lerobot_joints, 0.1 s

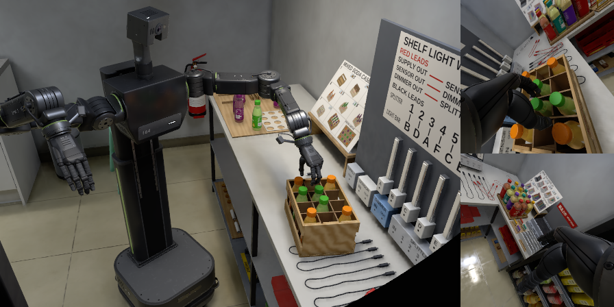R joints 154 72 -127 89 98 -78 14, 499 -443 1251, 0 0 -100, 100 -1 0, 81, tips 13 -10 103, 18 89 104, 3 90 105, -11 90 102, -24 88 86. L joints 93 49 -98 81 76 -51 28, 653 264 1005, 0 0 -100, -98 18 0, 50, tips 12 -8 104, 20 -70 105, 5 -71 105, -8 -33 56, -18 -33 49. Torso joints 742. Base. Camera 1337 -680 1806, -65 55 -52, 65 76 -1
{"right_j1.pos": 153.6, "right_j2.pos": 71.5, "right_j3.pos": -127.3, "right_j4.pos": 88.7, "right_j5.pos": 98.5, "right_j6.pos": -78.5, "right_j7.pos": 14.0, "right_grip.pos": 100, "right_thumb_x.pos": 12.6, "right_thumb_y.pos": -10.4, "right_thumb_z.pos": 103.3, "right_index_x.pos": 17.7, "right_index_y.pos": 89.0, "right_index_z.pos": 104.3, "right_middle_x.pos": 3.3, "right_middle_y.pos": 89.6, "right_middle_z.pos": 105.3, "right_ring_x.pos": -10.5, "right_ring_y.pos": 89.9, "right_ring_z.pos": 102.2, "right_little_x.pos": -23.6, "right_little_y.pos": 87.9, "right_little_z.pos": 85.8, "left_j1.pos": 92.8, "left_j2.pos": 48.6, "left_j3.pos": -97.9, "left_j4.pos": 80.6, "left_j5.pos": 75.9, "left_j6.pos": -50.6, "left_j7.pos": 28.3, "left_grip.pos": 62, "left_thumb_x.pos": 12.4, "left_thumb_y.pos": -7.8, "left_thumb_z.pos": 104.5, "left_index_x.pos": 20.1, "left_index_y.pos": -70.5, "left_index_z.pos": 105.3, "left_middle_x.pos": 5.1, "left_middle_y.pos": -70.5, "left_middle_z.pos": 105.1, "left_ring_x.pos": -8.4, "left_ring_y.pos": -33.4, "left_ring_z.pos": 55.7, "left_little_x.pos": -18.4, "left_little_y.pos": -33.1, "left_little_z.pos": 49.1, "t1.pos": 741.9, "forward.pos": 0.0, "left.pos": 0.0, "turn_left.pos": 0.0}

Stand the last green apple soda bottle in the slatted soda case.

{"right_j1.pos": 153.6, "right_j2.pos": 71.5, "right_j3.pos": -127.3, "right_j4.pos": 88.6, "right_j5.pos": 98.5, "right_j6.pos": -78.4, "right_j7.pos": 14.0, "right_grip.pos": 100, "right_thumb_x.pos": 12.5, "right_thumb_y.pos": -10.3, "right_thumb_z.pos": 103.3, "right_index_x.pos": 17.8, "right_index_y.pos": 89.0, "right_index_z.pos": 104.3, "right_middle_x.pos": 3.3, "right_middle_y.pos": 89.6, "right_middle_z.pos": 105.3, "right_ring_x.pos": -10.6, "right_ring_y.pos": 89.9, "right_ring_z.pos": 102.2, "right_little_x.pos": -23.7, "right_little_y.pos": 87.8, "right_little_z.pos": 85.8, "left_j1.pos": 92.9, "left_j2.pos": 48.9, "left_j3.pos": -97.7, "left_j4.pos": 80.6, "left_j5.pos": 76.3, "left_j6.pos": -50.9, "left_j7.pos": 27.7, "left_grip.pos": 62, "left_thumb_x.pos": 12.5, "left_thumb_y.pos": -7.9, "left_thumb_z.pos": 104.5, "left_index_x.pos": 20.0, "left_index_y.pos": -70.7, "left_index_z.pos": 105.3, "left_middle_x.pos": 5.1, "left_middle_y.pos": -70.0, "left_middle_z.pos": 105.1, "left_ring_x.pos": -8.4, "left_ring_y.pos": -33.4, "left_ring_z.pos": 55.7, "left_little_x.pos": -17.3, "left_little_y.pos": -33.1, "left_little_z.pos": 49.9, "t1.pos": 741.9, "forward.pos": 0.0, "left.pos": 0.0, "turn_left.pos": 0.0}
